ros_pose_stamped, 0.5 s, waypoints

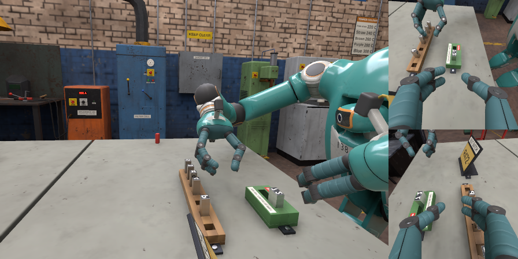R 530 -32 95, 15 80 -58, 98 -19 0, 30, tips 0 -24 145, 12 23 147, -12 23 147. L 467 165 124, -11 -77 -63, -99 15 0, 30, tips 0 24 145, 12 -23 146, -12 -23 147. Base. Camera 762 390 273, -35 -91 -21, -94 35 3
right_pose: {position: {x: 0.5299, y: -0.0317, z: 0.0952}, orientation: {x: -0.684, y: -0.567, z: -0.354, w: 0.291}}
right_gripper: {position: 0.0303}
right_thumb: {thumb_x: 0.0000, thumb_y: -0.0241, thumb_z: 0.1455}
right_index: {index_x: 0.0115, index_y: 0.0232, index_z: 0.1468}
right_middle: {middle_x: -0.0115, middle_y: 0.0234, middle_z: 0.1468}
left_pose: {position: {x: 0.4668, y: 0.1649, z: 0.1243}, orientation: {x: 0.588, y: -0.686, z: 0.280, w: 0.324}}
left_gripper: {position: 0.0298}
left_thumb: {thumb_x: 0.0000, thumb_y: 0.0241, thumb_z: 0.1452}
left_index: {index_x: 0.0115, index_y: -0.0228, index_z: 0.1462}
left_middle: {middle_x: -0.0115, middle_y: -0.0227, middle_z: 0.1467}
base: {forward: 0.0000, left: 0.0000, turn_left: 0.000}

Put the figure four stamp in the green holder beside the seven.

right_pose: {position: {x: 0.5797, y: -0.0688, z: 0.0626}, orientation: {x: -0.682, y: -0.570, z: -0.353, w: 0.291}}
right_thumb: {thumb_x: 0.0000, thumb_y: -0.0240, thumb_z: 0.1454}
right_index: {index_x: 0.0115, index_y: 0.0231, index_z: 0.1469}
right_middle: {middle_x: -0.0115, middle_y: 0.0236, middle_z: 0.1469}
left_pose: {position: {x: 0.4668, y: 0.1648, z: 0.1243}, orientation: {x: 0.588, y: -0.686, z: 0.280, w: 0.324}}
left_gripper: {position: 0.0300}
left_thumb: {thumb_x: 0.0000, thumb_y: 0.0242, thumb_z: 0.1452}
left_index: {index_x: 0.0115, index_y: -0.0223, index_z: 0.1461}
left_middle: {middle_x: -0.0115, middle_y: -0.0229, middle_z: 0.1465}
